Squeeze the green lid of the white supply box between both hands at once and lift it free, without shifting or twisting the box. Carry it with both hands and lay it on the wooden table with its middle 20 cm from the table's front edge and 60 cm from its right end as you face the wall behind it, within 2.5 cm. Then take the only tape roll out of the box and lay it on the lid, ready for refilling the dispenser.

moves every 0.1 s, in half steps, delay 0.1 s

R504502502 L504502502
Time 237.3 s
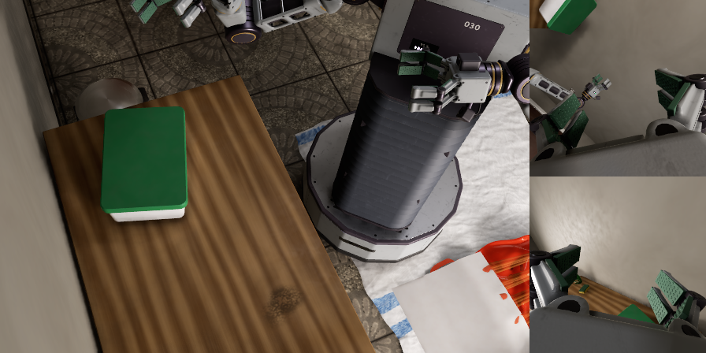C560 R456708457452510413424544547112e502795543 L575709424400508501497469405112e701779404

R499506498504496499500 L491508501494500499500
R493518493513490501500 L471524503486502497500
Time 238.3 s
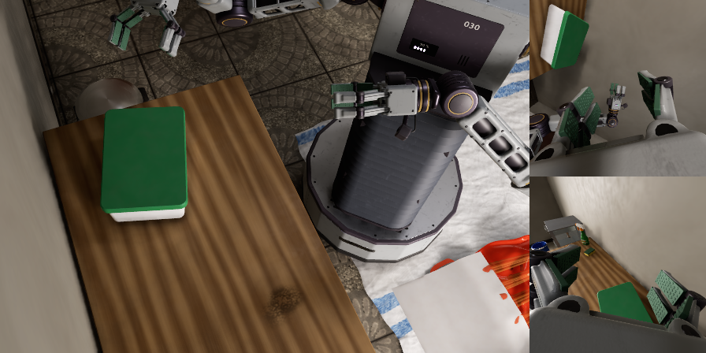C560 R445726449482544412409527532112e495781548 L543731425401514500490430429065e684779404

R480546485527476501500 L426554505468502495500
R480544485526476502500 L427556504468502495476
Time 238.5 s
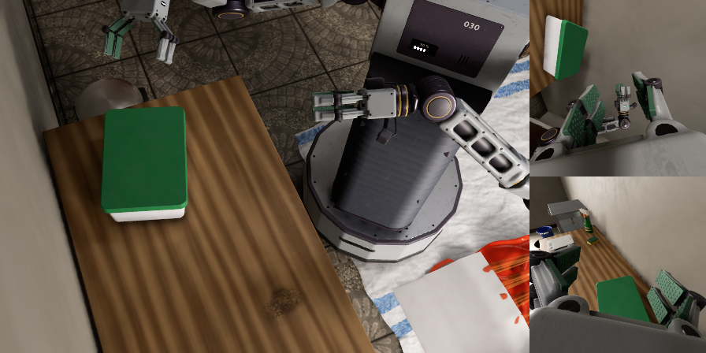C560 R442732447492555417406523524112e492775549 L532738426401516498488421440047e679778404

R484540487524478503500 L434550507471502496500
R488536489523482501500e482440491 L445542504474502498500
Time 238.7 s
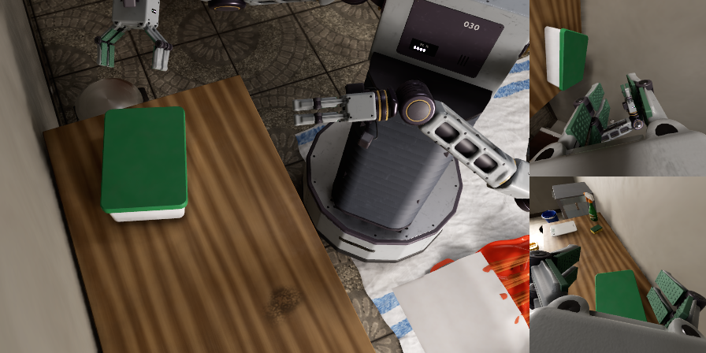C560 R439737445498562422404520518112e490769550 L524744426401517498487415449033e674777405

R488532494520484501500e485450481 L452538504477502499485
R489530498517486500500 L456534503479502498500
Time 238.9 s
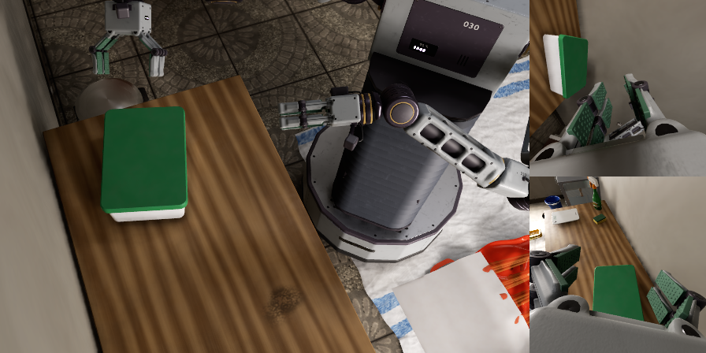C560 R437740444503568427403519514112e489764549 L519748426402518497485411457018e670777406

R489526498514488500500 L461528503483500497500
R489524498513488501500 L463526503484500499500
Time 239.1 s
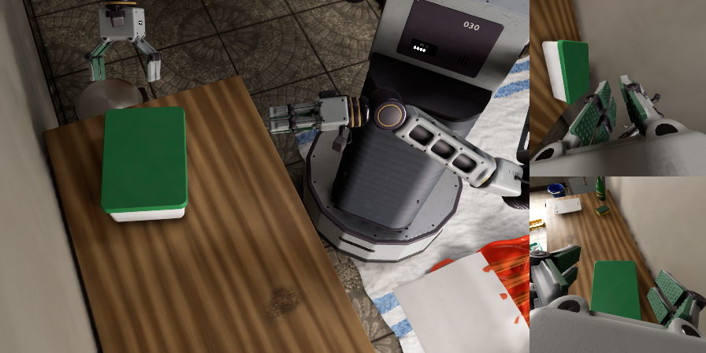C560 R436742443506571430402519511112e488759548 L515750427402518496485409461018e667776406

R491522497511488502500 L463526503484500499482
R490524492514488503500 L459530504482502498500
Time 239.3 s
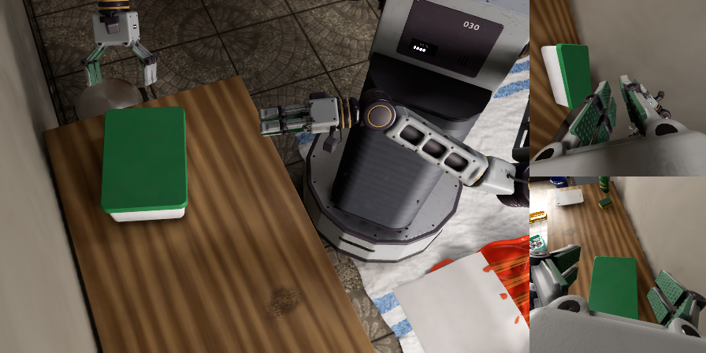C560 R434744443509574434402518507112e487758545 L511753427402518495484407467010e663776407

R488528489517486503500 L450530505479502498500
R487528487518484502500 L446534503478502496500
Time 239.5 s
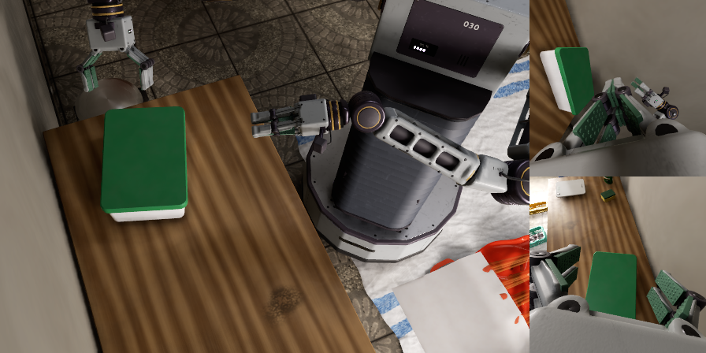C560 R432747441512578439401517503112e486757538 L505756427402519495483405474000e659774409

R483530490520482501500e502486390 L443534505476502497500
R482532488521482502500e506478385 L439534506475502495500
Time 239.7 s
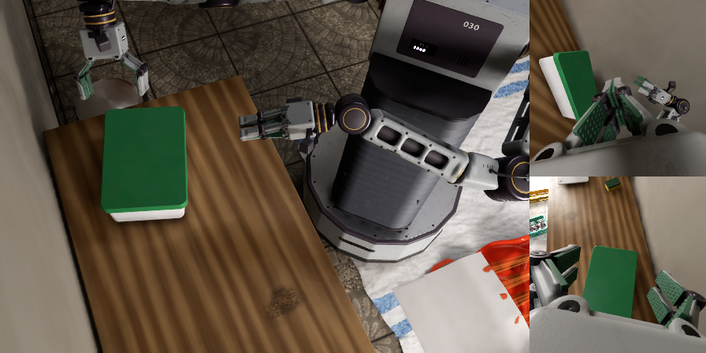C560 R429750440516583446401517497112e486756530 L498760427402520494482403483000e654773410

R485532486521482502500e508462392 L440530508476502497500
R487528487520484501500 L447522507482500498500
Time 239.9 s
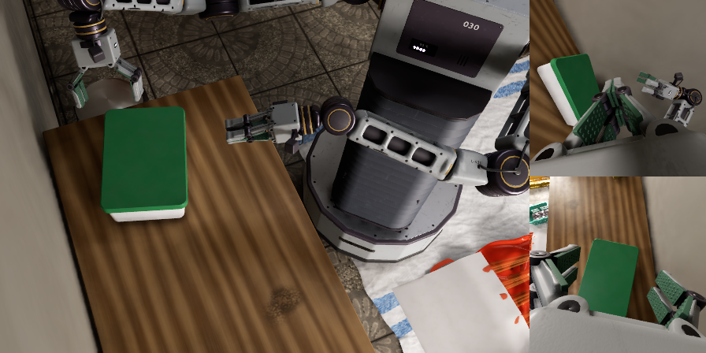C560 R427754438519587454402517491112e487754521 L491763428402520493480402492000e648770413

R489524491518486502500 L451518507489500498500
R492522491514490503500 L460512508493500500500
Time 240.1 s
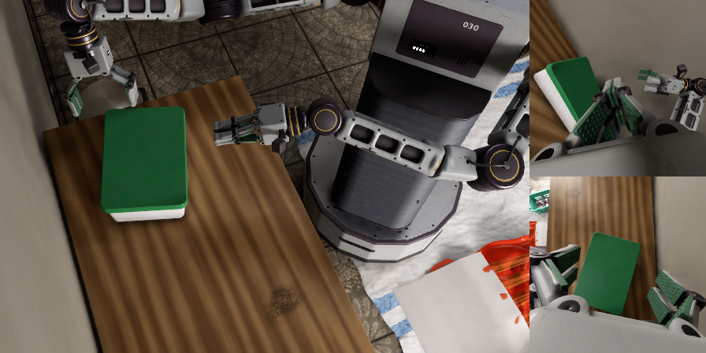C560 R424756436522590462403518486112e488749514 L485765428403521492479402497000e643769416

R492518491 L472508505497500499500
R493516493501498502500 L482506505
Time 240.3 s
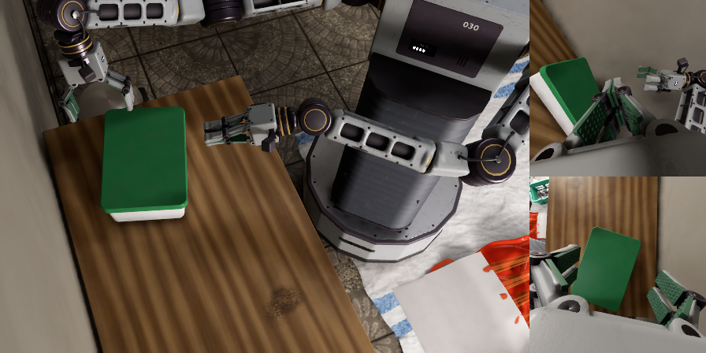C560 R422758435523591465403518485112e489746510 L481766428403521491479402498000e640768418

R497514495 L485504506
R503510498500500500500 L489504505
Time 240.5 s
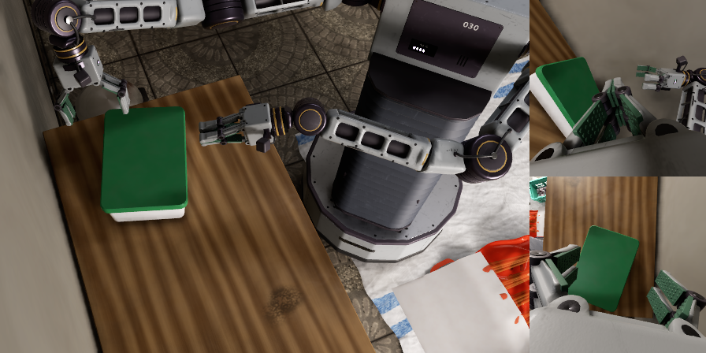C560 R420759434523591465403518484112e490743507 L479766428403521491479402498000e638767419

R512508504 L496504505
R520504508500500500500
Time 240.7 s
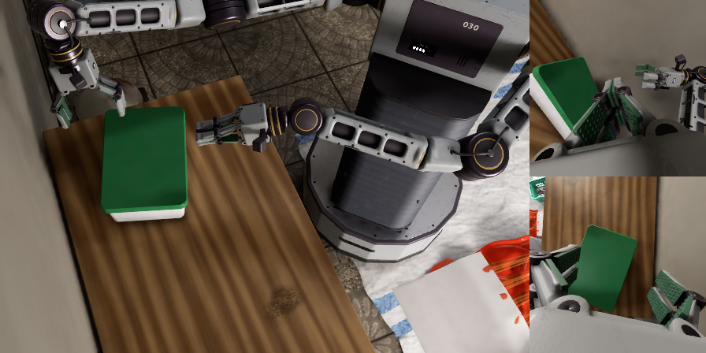C560 R419760433524591466403519484112e490740504 L477766428403521491479402498000e637767420

hold
hold
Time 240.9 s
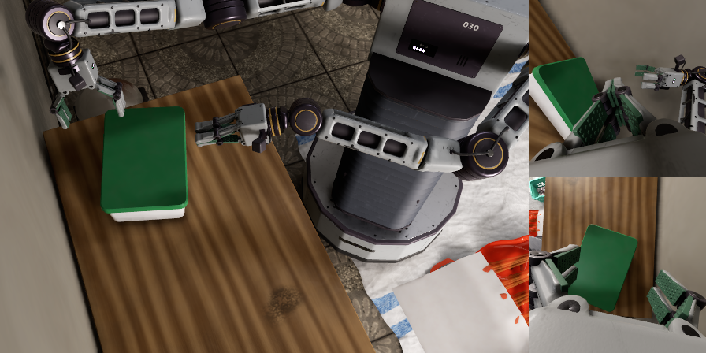C560 R419760433524591466403519483112e491739504 L477766428403521491479402498000e637767420

hold
R523506509
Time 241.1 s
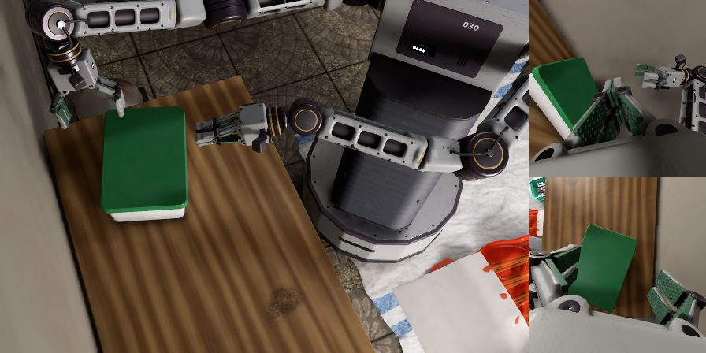C560 R419760433524591466403519484112e491739504 L478766428403521491479402498000e637767420

R523512509e512482472 L503510505e474486515
R523524509e512494472 L503522505e474496515
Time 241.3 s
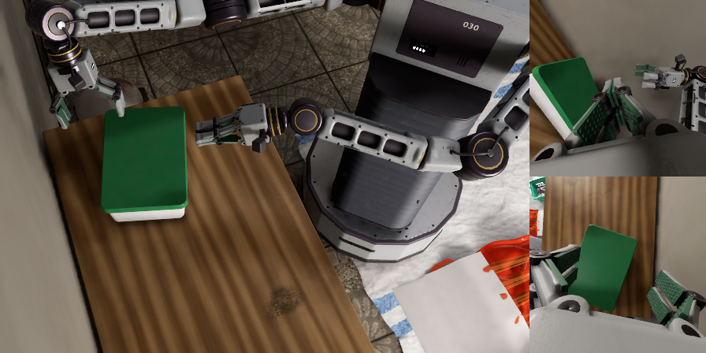C560 R419761433524591466403519484112e491740504 L477767428403521491479402498000e637767420

R523536509e512504472 L505536504e475512517
R525542507e510514476 L505544504e475522517
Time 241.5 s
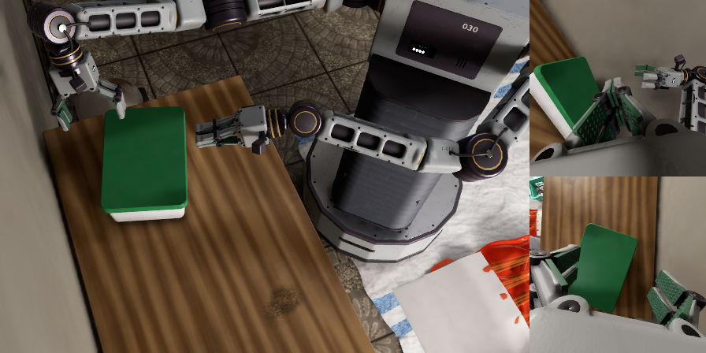C560 R419764433524591466403519484112e491743504 L477770428403521491479402498000e637770420

R523548509e510520476 L505550504e475528517
R520546508e512516472 L505548507e475528517
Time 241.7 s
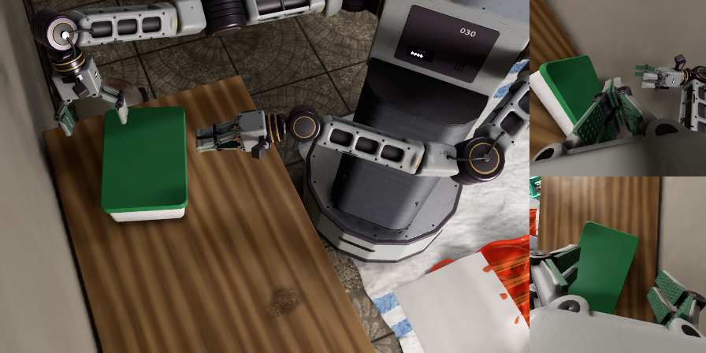C560 R419771433524591466403520484112e490749505 L477777428403521491479402498000e637775420

R521542505e514512471 L505544507e475526517
R522538507e514508471 L505540504e475522517
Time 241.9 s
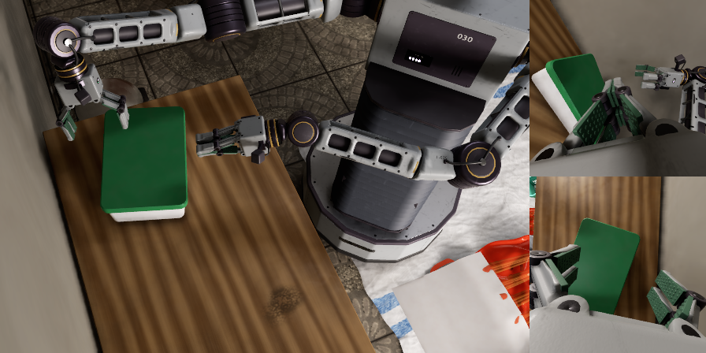C560 R419774433524591466403519484112e490753505 L477780429403521491479402498000e637779420

R520540508e514510471 L505540504e475522517
R520538508e513510469 L503540505e475520517
